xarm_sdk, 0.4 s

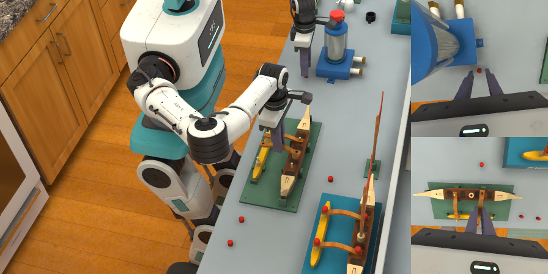R 357 -153 114, 1 1 -100, -14 -99 -1, 11. L 350 267 38, 0 0 -100, 3 -100 0, 36. Base. Camera 661 -1246 1368, -30 62 -72, 95 30 -14
right.set_servo_cartesian([356.7, -153.0, 114.1, -179.6, -0.6, -8.3])
right.set_gripper_position(73)
left.set_servo_cartesian([349.5, 267.2, 38.0, 180.0, 0.0, 1.6])
left.set_gripper_position(239)
base.move(0.0, 0.0, 0.0)

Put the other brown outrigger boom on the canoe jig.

right.set_servo_cartesian([342.7, -165.1, 86.9, -179.8, 0.0, -1.6])
right.set_gripper_position(0)
left.set_servo_cartesian([349.3, 267.2, 37.8, 180.0, 0.0, 1.6])
